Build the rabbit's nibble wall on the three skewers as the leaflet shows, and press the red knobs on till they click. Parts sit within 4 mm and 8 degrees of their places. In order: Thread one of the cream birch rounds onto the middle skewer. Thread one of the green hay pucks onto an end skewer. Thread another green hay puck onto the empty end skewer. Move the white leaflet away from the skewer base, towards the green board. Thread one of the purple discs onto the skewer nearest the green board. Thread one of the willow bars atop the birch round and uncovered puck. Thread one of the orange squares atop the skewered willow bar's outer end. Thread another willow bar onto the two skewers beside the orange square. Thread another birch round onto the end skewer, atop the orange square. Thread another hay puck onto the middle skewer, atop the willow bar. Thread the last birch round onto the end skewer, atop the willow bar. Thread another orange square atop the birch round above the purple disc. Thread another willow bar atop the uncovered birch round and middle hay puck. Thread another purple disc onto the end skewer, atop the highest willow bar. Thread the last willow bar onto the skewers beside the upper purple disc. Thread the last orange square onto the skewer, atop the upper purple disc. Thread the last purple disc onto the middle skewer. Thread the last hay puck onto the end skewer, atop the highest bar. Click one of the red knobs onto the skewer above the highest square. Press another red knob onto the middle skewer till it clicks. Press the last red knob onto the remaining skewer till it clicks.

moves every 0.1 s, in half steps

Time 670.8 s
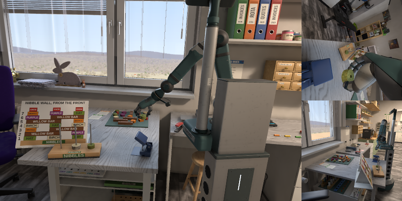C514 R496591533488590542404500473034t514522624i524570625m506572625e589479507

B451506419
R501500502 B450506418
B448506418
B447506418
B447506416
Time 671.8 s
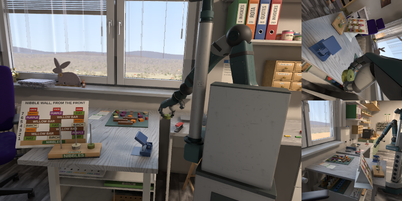C514 R534591538516590541407500536034t514522624i524570625m506572625e593479461

B446505415
B447505417
B448505417
B449505418
R501500502 B450505421
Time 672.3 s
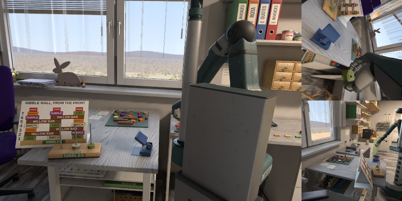C514 R553591530528590534423500564034t514522624i524570625m506571625e583479439

B451504424
B452504427
B453504429
B455503431
R500500500 B458503435
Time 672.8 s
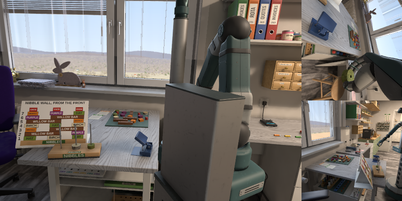C514 R566591519537590524445500583034t514522624i524570625m506571625e569479423

B460503437
B462503441
B464502446
B466502450
B469501454
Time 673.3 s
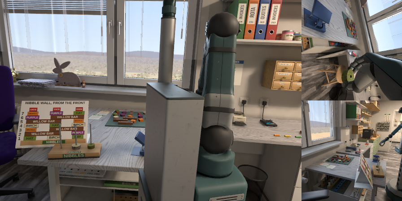C514 R575591508541590515466500594034t514522624i524570625m506571625e555479413

B471501458
R500500500 B474501462
B477501466
B480500470
B482500474
